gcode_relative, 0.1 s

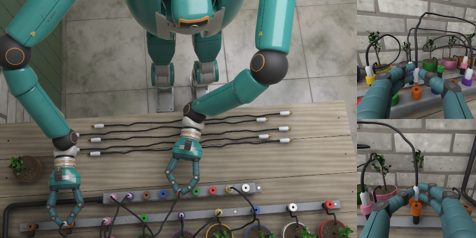R 667 -395 94, 100 0 -1, 0 -100 8, 6, tips 0 -12 144, 12 11 146, -12 11 147. L 603 -64 89, 96 -27 -1, -27 -96 -6, 5, tips 0 12 144, 12 -10 146, -12 -11 146. Base. Camera 707 -79 1221, -27 2 -96, 8 100 0

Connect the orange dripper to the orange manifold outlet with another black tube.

T1 G91 G1 X-0.2 Y-0.4 Z-3.5 A0.0 B0.0 C0.0 S0.0
T2 G91 G1 X-0.3 Y0.1 Z-4.4 A0.0 B0.0 C0.0 S0.0
